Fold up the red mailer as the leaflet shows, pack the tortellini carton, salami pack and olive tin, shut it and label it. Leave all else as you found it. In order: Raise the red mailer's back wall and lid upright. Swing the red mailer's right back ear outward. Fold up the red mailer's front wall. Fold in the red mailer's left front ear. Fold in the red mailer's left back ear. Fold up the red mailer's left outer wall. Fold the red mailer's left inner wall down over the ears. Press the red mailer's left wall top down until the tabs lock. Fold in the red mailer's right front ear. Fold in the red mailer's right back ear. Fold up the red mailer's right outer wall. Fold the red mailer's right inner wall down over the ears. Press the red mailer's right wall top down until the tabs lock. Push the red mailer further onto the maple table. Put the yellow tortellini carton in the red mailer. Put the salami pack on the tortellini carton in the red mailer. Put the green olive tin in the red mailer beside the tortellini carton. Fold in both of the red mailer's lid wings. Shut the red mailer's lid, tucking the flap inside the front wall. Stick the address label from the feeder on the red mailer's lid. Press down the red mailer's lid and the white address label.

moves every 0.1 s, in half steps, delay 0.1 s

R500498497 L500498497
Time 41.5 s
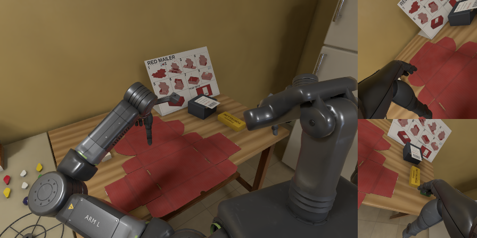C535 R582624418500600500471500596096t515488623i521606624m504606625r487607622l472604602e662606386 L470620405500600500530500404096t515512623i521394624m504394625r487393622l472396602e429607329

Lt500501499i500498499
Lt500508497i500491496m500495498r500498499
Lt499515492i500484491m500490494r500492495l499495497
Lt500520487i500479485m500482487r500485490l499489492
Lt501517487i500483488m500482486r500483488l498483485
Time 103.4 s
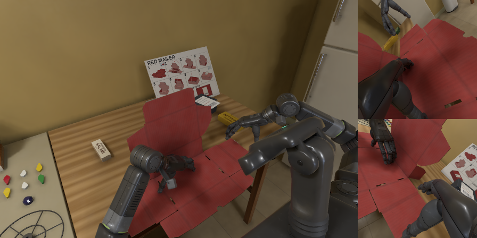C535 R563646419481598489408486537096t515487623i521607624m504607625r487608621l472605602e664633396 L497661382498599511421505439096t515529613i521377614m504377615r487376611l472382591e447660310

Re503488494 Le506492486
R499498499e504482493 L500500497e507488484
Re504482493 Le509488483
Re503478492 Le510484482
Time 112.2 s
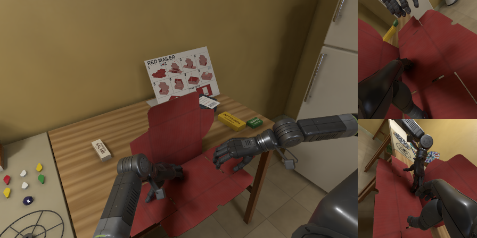C535 R541641377464592514407465491054t515515625i521583625m504584625r487585622l472588609e658600382 L486663374493599509424501435096t515529613i520377614m504377614r487376611l472382591e463616280

R508524400518480516500m500502500 Lt500490505i500507503m500503501
R493548422521488521500 Lt501491505m500503502
R478572449522494526500 Li501505503
R468588467525498528500 Lt501495503i501504502
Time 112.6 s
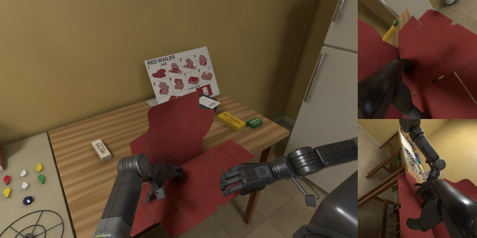C535 R541649355449583523415455473061t515509624i521585625m504585625r487585622l472588609e661617367 L486662374492599509424500435096t514527614i520379614m503377614r487376611l472382591e463616281

R465584484524502527500 Lt501497502i501502502m501502502
R473554504513502516500 Lt501499501i501502501m501501502
R479516521504500504500 Lt501499500i501501500m501501501
R479498532 Lt501500500
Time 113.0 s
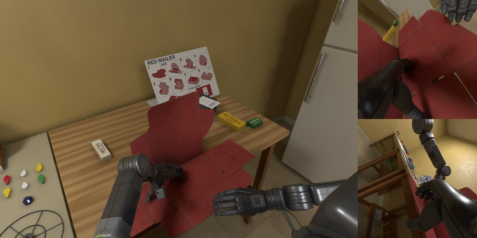C535 R534663353437571533422447466061t515509624i521585625m504585625r487585622l472588609e659629353 L486662374492599509424500435096t514528614i520379614m503377614r487376611l472382591e463616281

R480494531 Li501500500m501501501
R489478520496502499500
R494460511492504497500
R493452510487506496500 Lm500500501
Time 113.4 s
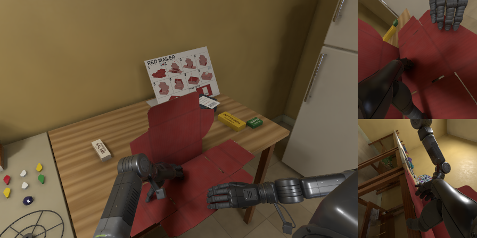C535 R531660358438572532422447468061t516509624i521585625m504585625r487585622l472588609e656627359 L486662375493599509424500435096t515528614i521378614m504377614r487376611l472382591e463616281

R491452514486504494500t498501500 Lt501500500
R489452517482500496500
R486452523477498494500t496503500
R484456527475496491500t496504500
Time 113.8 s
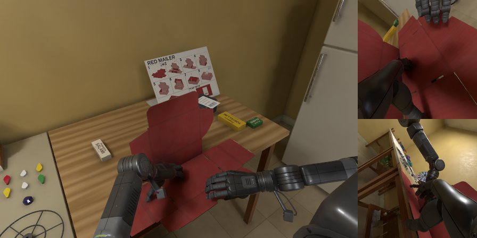C535 R530650360441577524419446476064t517506624i521585625m504585625r487585622l472588609e653620369 L486662375493599509424500435096t515528614i521378614m503377614r487376611l472382591e463616281

R483458531473496493500t495505500
R481462535476500496500t495506500e478444555
R479466535479506496500
R479470535483512497500t496506500
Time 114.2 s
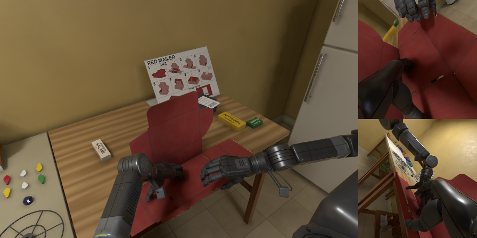C535 R526643366444583509417446486063t516507625i521585625m504585625r487585622l472588609e649610381 L486662375493599509424500435096t515528614i520378613m503377614r487376611l472382591e463615281

R477478537484516498500
R477486539486516500500t496507499
R476494541489518500500
R476500541493522501500t496508499
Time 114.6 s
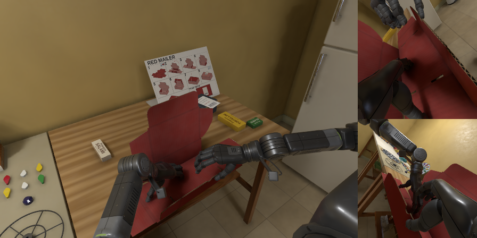C535 R522639374446584505416446502063t515507624i521585625m504585625r487585622l472588609e645612381 L486662375492599509424500435096t515528614i520378613m502377614r487376611l472382591e464615281

R476508538496524501500
R477516537500528500500
R480522534501530499500t497506500
R483530534501532501500
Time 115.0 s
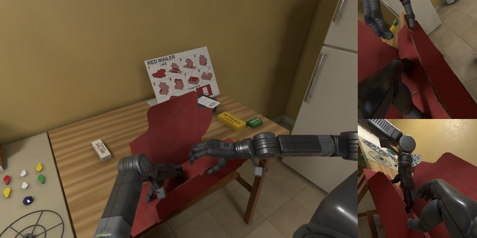C535 R517641382447584513418446520060t514510624i521585625m504585625r487585622l472588609e639622374 L486662375492599509424500435096t515528614i520378613m502377614r487376611l472382591e464615281

R486530528501528501500
R491522517500516500500t498502500 Lt500501499
R499508504501502499500t499500500
R507494487503484500500t499499500
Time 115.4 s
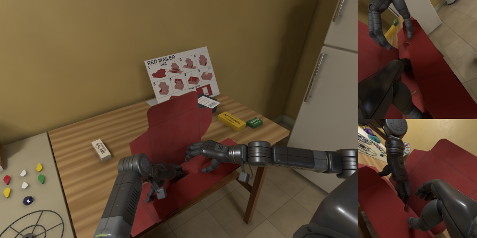C535 R515645387449584520423445532057t513513624i521585625m504585625r487585622l472588609e636628368 L486662375492599509424500435096t515529613i520378613m502376614r487376611l472382591e464616281

R514484472503470500500t499498500 Lt500496502i500503501m502502501
R523482461501464499500t500497500 Lt500493504i500505502m502504502
R527486454501462499500t501497501 Lt500488507i500507504m502505503
R530496451507464499500t501497501 Lt501486507i500508504m502506503
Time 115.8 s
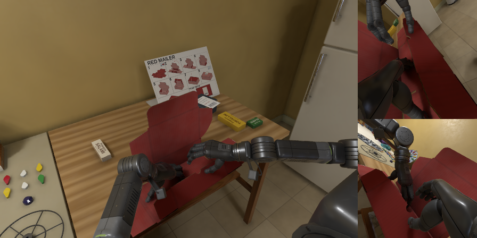C535 R518642380447584511417446515058t513512624i521585625m504585625r487585622l472588609e642617377 L486663375493599509424500435096t515528613i520378613m502376613r487376611l472382591e464615281

R530502451510470499500t501498500 L501514496
R527502462507484493500 Lt501489505i501506503m502505502
R523498478503500489500 Lt501492504i501505503m502504502
R518494493496516484500 Lt501495503i501503502m502503502
